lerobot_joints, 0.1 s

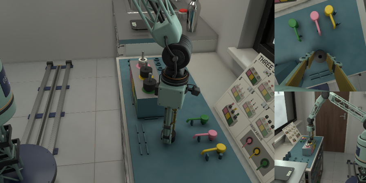R joints 34 58 90 0 32 3, 741 -483 42, 0 0 -100, -60 -80 0, 54. Torso joints 224. Base. Camera 413 -1088 716, 26 77 -58, 95 -31 0
{"j1.pos": 34.1, "j2.pos": 58.1, "j3.pos": 90.3, "j4.pos": -0.4, "j5.pos": 31.7, "j6.pos": 2.9, "grip.pos": 31, "t1.pos": 224.0, "forward.pos": 0.0, "left.pos": 0.0, "turn_left.pos": 0.0}

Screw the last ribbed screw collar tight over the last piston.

{"j1.pos": 33.8, "j2.pos": 56.1, "j3.pos": 90.4, "j4.pos": -0.5, "j5.pos": 33.6, "j6.pos": -2.8, "grip.pos": 26, "t1.pos": 224.1, "forward.pos": 0.0, "left.pos": 0.2, "turn_left.pos": 0.0}
